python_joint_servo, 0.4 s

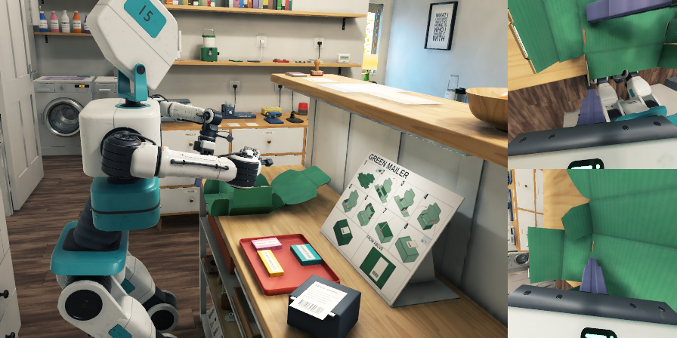R joints 80 -2 -95 75 94 -41 71, 437 251 817, 1 68 -73, 0 -73 -68, 0. L joints 84 79 -87 127 -74 89 -131, 282 279 847, -23 -20 -95, 4 -98 20, 0. Torso joints 280. Base. Camera 132 -1316 1400, 22 93 -29, 98 -22 3
right.servo_j([1.390, -0.034, -1.661, 1.304, 1.634, -0.715, 1.244])
right.gripper.move(0.000)
left.servo_j([1.474, 1.379, -1.510, 2.220, -1.291, 1.560, -2.284])
left.gripper.move(0.000)
torso.move(0.280)
base.move(0.000, 0.000, 0.000)

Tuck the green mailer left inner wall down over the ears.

right.servo_j([1.384, -0.043, -1.670, 1.287, 1.633, -0.723, 1.241])
left.servo_j([1.469, 1.372, -1.503, 2.205, -1.318, 1.532, -2.301])
